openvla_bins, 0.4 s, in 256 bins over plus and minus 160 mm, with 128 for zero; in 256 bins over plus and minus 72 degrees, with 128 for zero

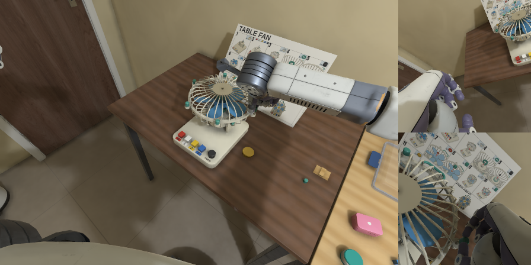R 180 -72 630, 0 63 77, 65 -59 48, 3, tips 17 34 106, 19 58 109, 7 44 65, -10 42 58, -22 41 53. L -364 -83 330, 0 63 77, -29 74 -61, 14, tips 17 -26 106, 17 -68 108, 6 -43 74, -10 -40 66, -21 -39 60. Base. Head 17 50. Camera 629, 0 -64 -77

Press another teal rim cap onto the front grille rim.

126 131 135 128 128 128 0 128 128 128 128 128 128 128 128 128 128 128 128 128 128 128 128 128 128 128 128 128 39 128 128 128 128 128 128 128 128 128 128 128 128 128 128 128 128 128 128 128 128
